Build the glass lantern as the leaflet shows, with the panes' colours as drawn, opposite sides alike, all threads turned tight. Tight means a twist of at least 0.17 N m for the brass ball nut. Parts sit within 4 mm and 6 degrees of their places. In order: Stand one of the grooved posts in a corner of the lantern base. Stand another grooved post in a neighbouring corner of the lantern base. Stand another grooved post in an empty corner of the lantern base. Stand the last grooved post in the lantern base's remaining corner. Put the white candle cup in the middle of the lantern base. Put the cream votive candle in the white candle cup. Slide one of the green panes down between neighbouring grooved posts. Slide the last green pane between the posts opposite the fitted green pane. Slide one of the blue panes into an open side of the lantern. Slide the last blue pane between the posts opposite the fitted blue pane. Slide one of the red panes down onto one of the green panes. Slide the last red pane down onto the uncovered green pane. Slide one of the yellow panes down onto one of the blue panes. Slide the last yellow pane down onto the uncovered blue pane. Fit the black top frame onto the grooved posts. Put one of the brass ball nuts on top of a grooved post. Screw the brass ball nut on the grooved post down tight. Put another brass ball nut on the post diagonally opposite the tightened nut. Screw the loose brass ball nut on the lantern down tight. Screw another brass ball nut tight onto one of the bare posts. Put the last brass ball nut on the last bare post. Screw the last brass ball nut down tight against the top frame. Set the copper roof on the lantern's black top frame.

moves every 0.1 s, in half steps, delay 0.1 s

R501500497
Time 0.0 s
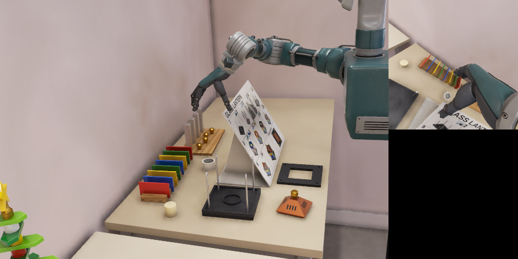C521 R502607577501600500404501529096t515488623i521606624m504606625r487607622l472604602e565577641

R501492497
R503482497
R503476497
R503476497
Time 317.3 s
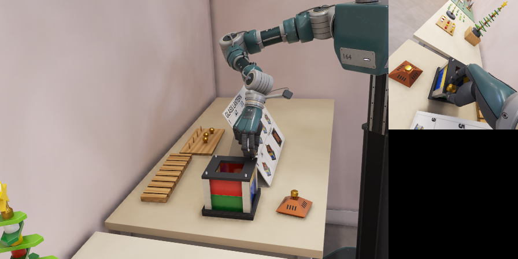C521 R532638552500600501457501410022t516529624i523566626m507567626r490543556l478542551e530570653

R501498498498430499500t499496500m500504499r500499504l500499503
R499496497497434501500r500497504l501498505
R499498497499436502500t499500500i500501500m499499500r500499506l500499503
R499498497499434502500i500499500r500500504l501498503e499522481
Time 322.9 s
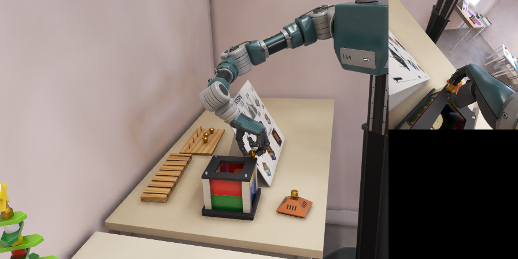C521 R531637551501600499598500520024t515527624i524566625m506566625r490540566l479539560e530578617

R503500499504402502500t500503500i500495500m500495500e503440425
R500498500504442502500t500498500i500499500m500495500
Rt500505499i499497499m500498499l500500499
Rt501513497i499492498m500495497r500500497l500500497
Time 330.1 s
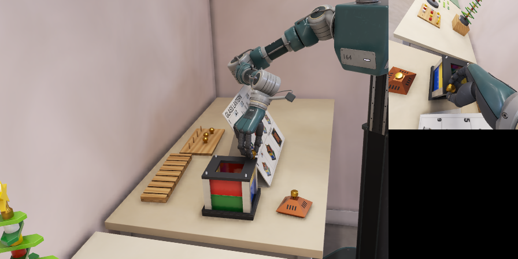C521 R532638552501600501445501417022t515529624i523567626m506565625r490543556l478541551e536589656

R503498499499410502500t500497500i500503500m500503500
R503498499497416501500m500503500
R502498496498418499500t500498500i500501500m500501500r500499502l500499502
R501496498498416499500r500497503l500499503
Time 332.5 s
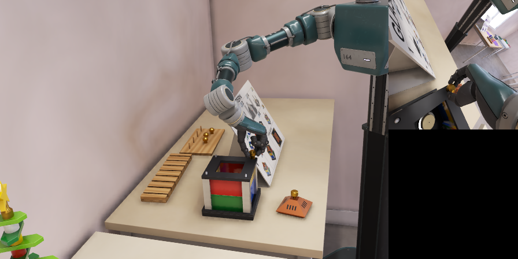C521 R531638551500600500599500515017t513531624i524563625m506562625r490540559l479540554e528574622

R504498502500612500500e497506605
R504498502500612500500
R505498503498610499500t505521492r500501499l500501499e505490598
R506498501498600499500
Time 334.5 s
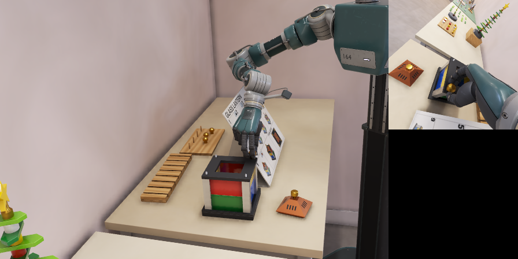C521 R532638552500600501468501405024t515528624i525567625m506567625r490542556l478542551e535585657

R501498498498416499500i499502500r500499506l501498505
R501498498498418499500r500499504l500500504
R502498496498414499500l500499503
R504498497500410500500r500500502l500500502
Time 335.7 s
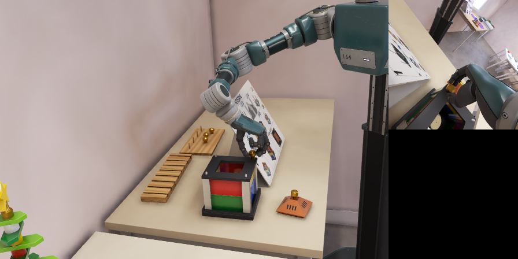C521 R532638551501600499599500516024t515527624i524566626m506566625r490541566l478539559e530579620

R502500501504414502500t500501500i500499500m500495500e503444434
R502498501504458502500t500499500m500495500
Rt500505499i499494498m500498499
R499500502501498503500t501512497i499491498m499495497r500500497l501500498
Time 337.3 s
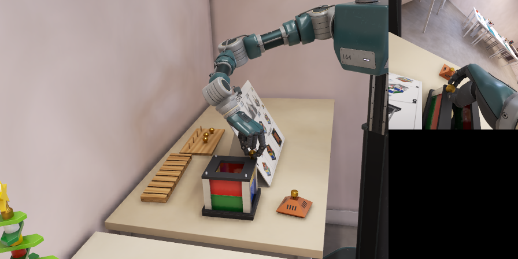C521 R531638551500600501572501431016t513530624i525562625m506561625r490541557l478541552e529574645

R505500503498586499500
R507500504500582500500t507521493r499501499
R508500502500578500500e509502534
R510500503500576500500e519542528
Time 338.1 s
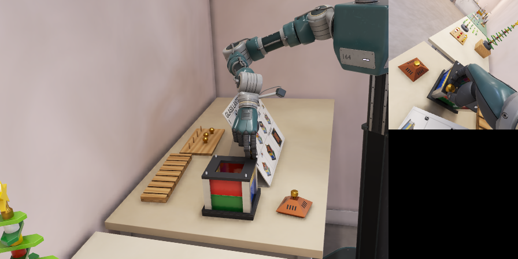C521 R531638552501600500458501409016t514531624i524563626m506561625r489543556l478541551e537589655

R507498499499584502500t503509497i499493498m500495498
R507498499499542502500t499500500i500499500m499500500
R507498499502484501500t499499500i500501500m500501500
R507500499502430501500t500499500i500501500m500502500
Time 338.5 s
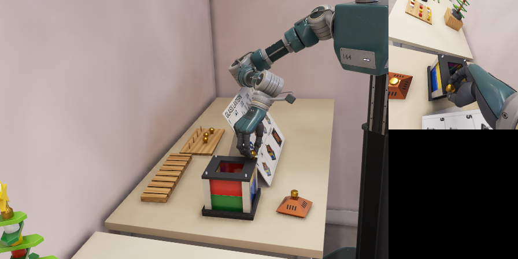C521 R532638552500600500422500438019t513529624i525564626m505563626r489543556l478541551e538595651

R505500498500404500500t500498500i499502500
R505498498500404500500t500497500i499503500m500502500e479436532
R504498497500410500500t501496500i499505499m501505499r500498503l500499503
R503498499497414501500i500503499m501505499r500498506
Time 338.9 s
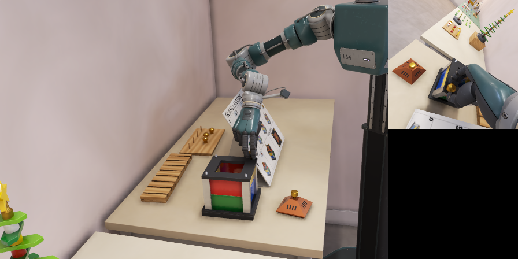C521 R532638552500600502475502403025t513527624i524568626m506567626r489543556l478541551e535584657

R501498498497416501500r500500505l501497504
R501496498498416499500m500501500r500500502l501499504
R502498496498412499500i500499500m500499500r500500502l501500504
R502498496500408500500
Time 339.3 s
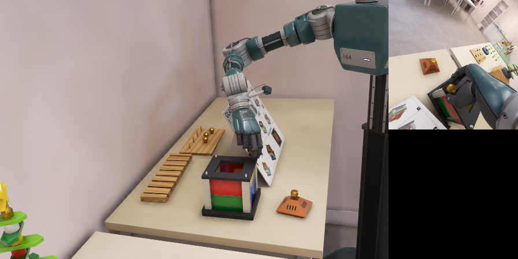C521 R532638552500600501536501407030t514525624i524570625m506571625r490541562l478539557e532581651

R504498497500400500500r500500502
R504498497500392500500r500500502l500500501
R504500497500388500500e492494394
R503500499499388502500t501501500i500498500m500498500r500499502
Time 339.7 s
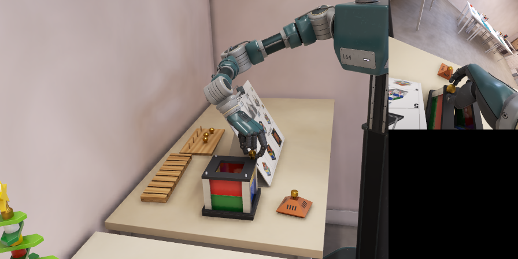C521 R532638551501600500590499456030t514525624i524569625m506570625r490541564l478539559e530582633

R503498499501390503500t501503500i500495500m500496500
R504498500503390504500m500496500e505478399
R505498498503388504500t500503500i500495500m500496500e505460408
R503500499502396501500t500503500i500495500m500496500e503444420
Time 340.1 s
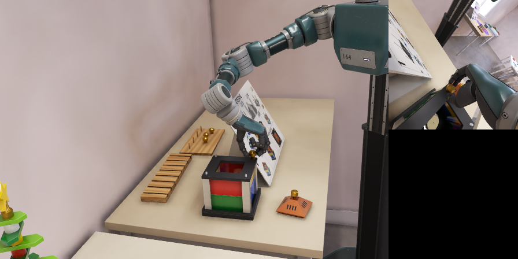C521 R532638551501600499594500535023t515527624i524565625m506566625r490540566l478539559e531577613

R502500501502434501500t500498500i500499500m500496500
R499498502m500495500
R499500502501496503500m500495500
R500500500t500501500i500498499m500500499
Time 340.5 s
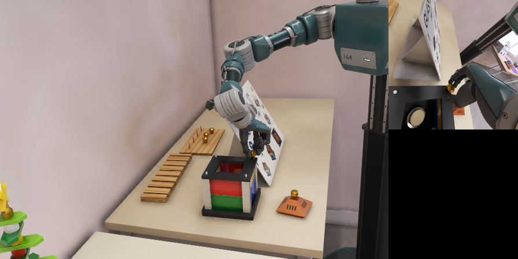C521 R532638551501600500573500569022t515526624i524564626m506561626r490540566l478539559e531572608

Rt501510499i499494499m500496498r500500499l501500499
R501500498502500501500t501518495i498490497m499493496r500500497l501500497
R500500500502508501500t502521493i498487496m499489495
R502500501500544500500r500500497l501500497e494502524
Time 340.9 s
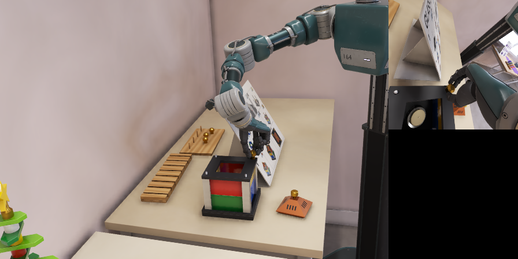C521 R532638551501600500573499568017t515530624i524563626m506561625r490540564l479539557e531572607

R502498501499584502500t502511497i499491497m500493497r500500497
R501498503500606500500t502514496i498490497m500492497l500500498
R501500503500612500500t503516495i498489496m500491496r500501497l500500498e488514588
R501500503500612500500t504519494i498488496m500490496l500501498
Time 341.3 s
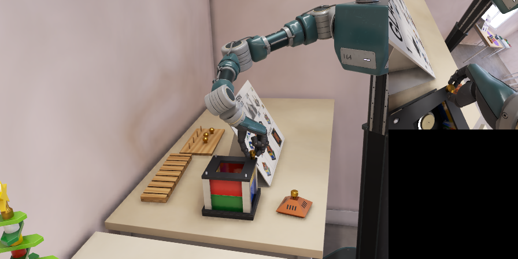C521 R532638551500600500599500515017t514530624i524562625m506561625r490540561l479540554e528574622

R503500504500612500500r500501497l500501498e496502606
R503500504498612499500l500501498
R503500504498608499500r500501498
R505498503498600499500
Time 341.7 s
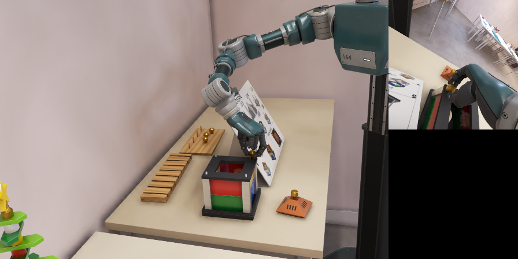C521 R531638551500600500579500438016t514530624i525562625m506561625r490541557l478541552e528574643

R505498503500592500500e507480565
R505500503500586500500t505519494r500501499l500501499
R507500504500580500500e508492540
R510500503498576499500e516526531
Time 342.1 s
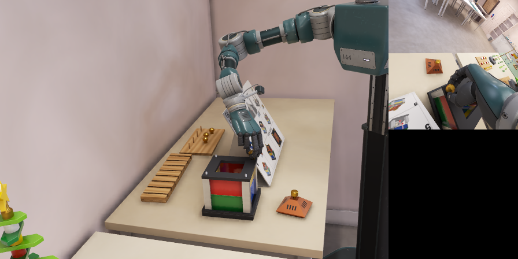C521 R531638551500600501524501403016t514530624i525562625m506561625r490542556l478542551e530571654

R510500503499578497500e524558524
R511500501501584498500e532588512
R509500500500592500500e538602493
R509500500500602500500e532590469
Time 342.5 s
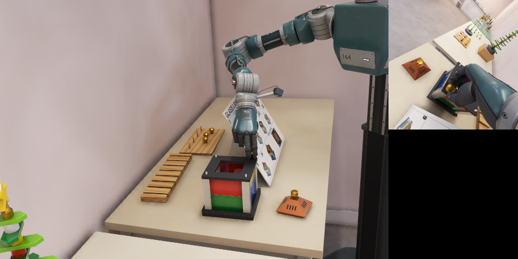C521 R531638551501600501466501406016t514531624i525562625m506561625r490542556l478542551e536587656

R509498500500600500500t504513496i498491497m500492497r500501500
R507498499499564502500t501504499i499497499m500498499r500501500
R507498499501516503500t500499500i500501500m500501500r500499500
R507500499502456501500t500499500m500501500r500499500
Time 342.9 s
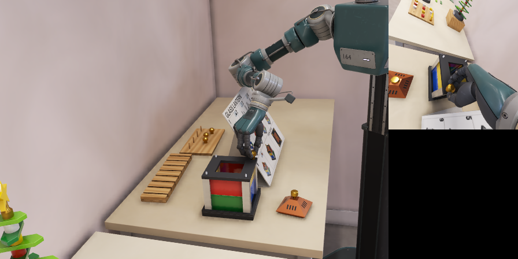C521 R531638552500600500422500437017t514530624i525563626m506561625r490543556l478542551e539596650

R505500498503414499500t500498500i500501500m500501500
R504498500500402500500t500498500i500502500m500501500e482438543
R505498498498406499500t500496500i499505499m500505499r500500502l500499501
R503498499498412499500t501497500i499505499m500505499r500499504l500499503
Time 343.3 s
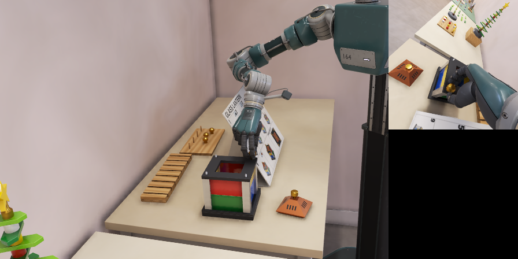C521 R532638552500600501460501408023t514528624i525566626m506565626r490542556l478542551e536588656

R503498499498416499500i499503500m500505499r499501505l501498506
R501496498497418501500m500501500r500499506l500499504
R502498496497414501500l500500502
R502498496500410500500t500499501i500499500r500498503l500500502
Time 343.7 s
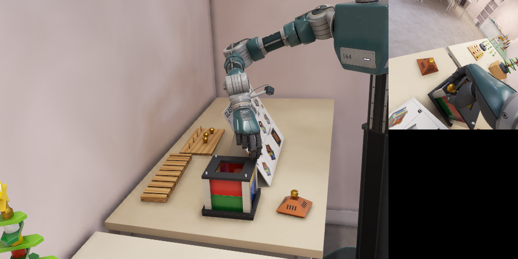C521 R532638552500600501529501404030t515525624i524570625m506570625r490541563l478540556e533582653

R504498497500404500500r500500502
R504498497500396500500r500500502
R503500499500390500500l501500501e488494401
R503500499500388500500l501500501
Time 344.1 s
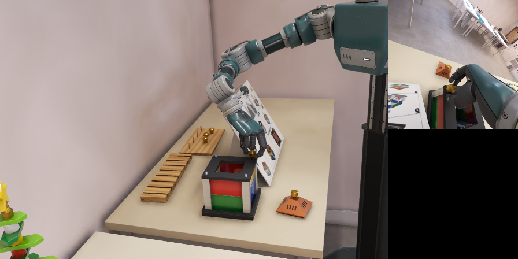C521 R532638551500600500585500447030t514524625i524569625m506570625r490540566l478540558e530582636

R501498498502390501500t501506500i500495500m500496500l501499502
R504498497502390501500
R503498499501388503500t500506500i500495500m500496500e505472403
R504500500501388503500t500502500i500495500m500496500e503448413
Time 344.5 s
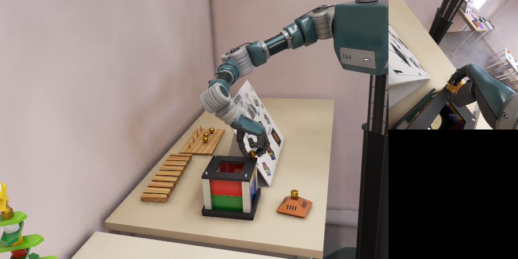C521 R532638551501600499597499526022t515528625i524565625m506566625r490540566l479539560e531579615

R503498499503414504500t500500499i500499500m500496501e502444436
R502498501503456504500m500496500
hold
Rt500510498i499493498m500496498r500500499l500500499
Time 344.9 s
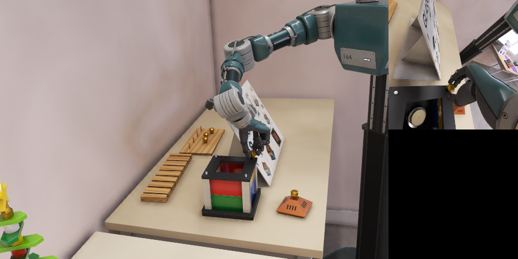C521 R532638551501600500572500569021t515528624i524565626m506562626r490540566l479539560e531571607

Rt501518495i498489497m500494496r500500497l500500497
R500500500502524501500t502519495m500493496
R502500501500568500500t502519494i498489497m500491496r500500497l501500497e491510538
R504500502500598500500t503520493r500500497
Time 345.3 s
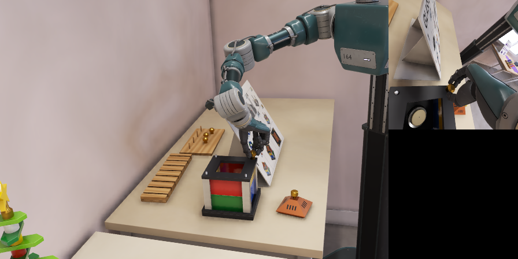C521 R531638551500600501581500559017t514531624i524563626m506562625r490540563l479539557e530572611

R504500502500608500500t504522493i498487496m499489496r500500497l501501498
R504500502500610500500r500500497l500500498e491512595
R504500502498612499500r500500497l500500498
R505500503498612499500t506522492l500500498
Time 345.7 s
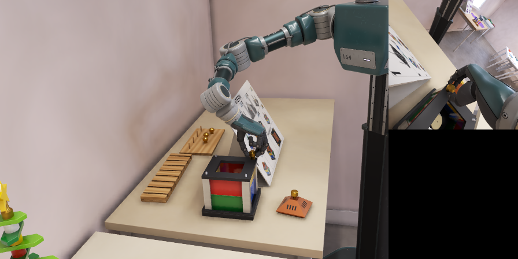C521 R531638551500600501599501484016t513531624i525562626m506562625r491540560l479539554e528575630

R505500503500610500500e504496604
R505500503500604500500r499501498l500501499
R506500501498596499500
R506500501498588499500
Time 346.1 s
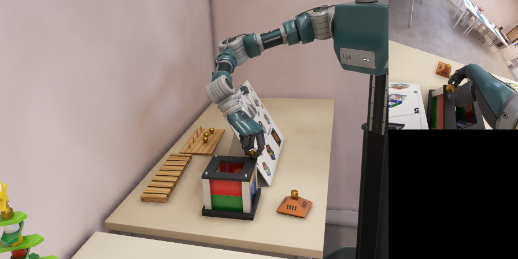C521 R531638551500600501559501419016t513531624i525563626m505562625r490540557l479540552e529573649

R508500502498582499500r500502499l500501499
R509500500500578500500e510504537
R509500500500576500500e519540528
R509500500500580500500e529576518
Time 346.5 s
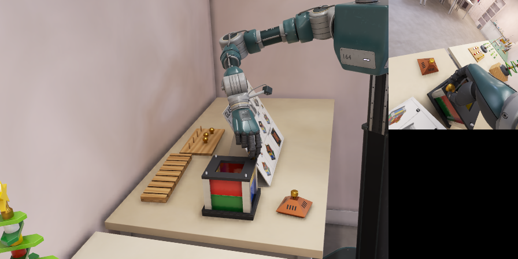C521 R531638552500600501504501400016t513532624i525563626m505562625r490542556l478541551e532575656

R509500500500588500500e537598503
R507500499500598500500t507521492i497487495r500501499l500501500e534596482
R507500499500606500500t507520493i497487496m500490496
R505500498499582502500t503510497i498494498m500495498
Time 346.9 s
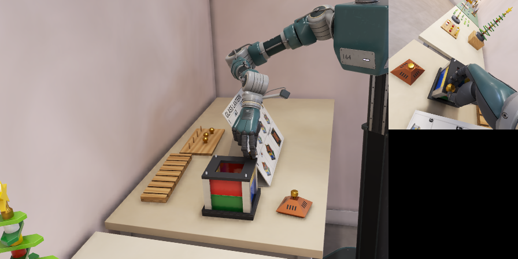C521 R531638552501600501441501419016t515532624i525563626m505562625r490543556l478542551e538594653

R506500497499542502500t499500500i500499500m500501500r500499501l500499500
R505500498502486501500t499499500i500501500
R505500498502430501500t500499500i500501500m500502500
R504500500500404500500t500498500i500502500m500502500
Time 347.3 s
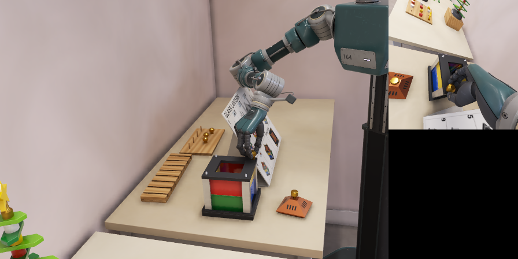C521 R532638552500600501430501428020t514530624i525565626m505564626r490542557l478541551e538593653

R504498500500404500500t500497500i500503500m500502500e480436535
R504498497500410500500t500495500i499505499m500505499r500499504l501500501
R502496496498414499500t501496500i499503499m501504499l501498505
R502496496496414498500l501499504
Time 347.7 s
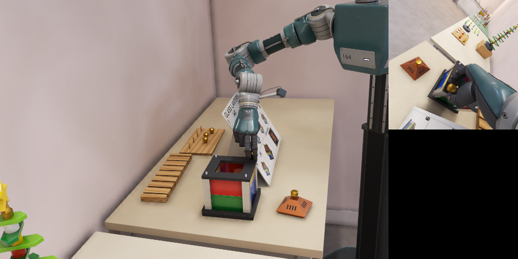C521 R532639552500600502491502400028t514526624i525569625m505569625r490541559l478541552e534583656

R501496498497412501500m501500500r500499505
R503498499497408501500l500500502
R504498497500402500500r500500504
R504500497500396500500i500499500l500500502
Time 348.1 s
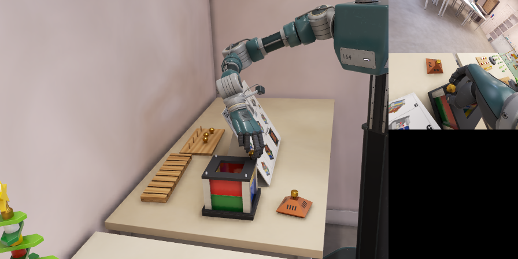C521 R532638552500600500554500416030t514524624i524570625m506570625r490540564l479540556e532582647

R502498496500392500500l500500502
R504498497500390500500e491490396
R504498497502388501500t501503500i499497500m500497500l501499502
R503500499501388503500t501504500i500496500m500496500
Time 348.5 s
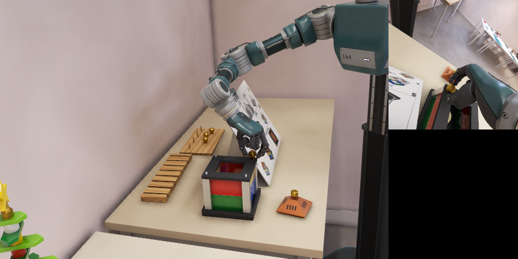C521 R531638551501600499598499479030t515525624i524569625m506569625r490540566l478539558e530581626

R504500500501388503500i500496500m500496500l500500501e506478402
R504498500503388504500t500503500i500496500m500496500e503450412
R503498499503402504500t500498500i500496500m500496500e502442427
R502498501504444502500i500498500m500496500
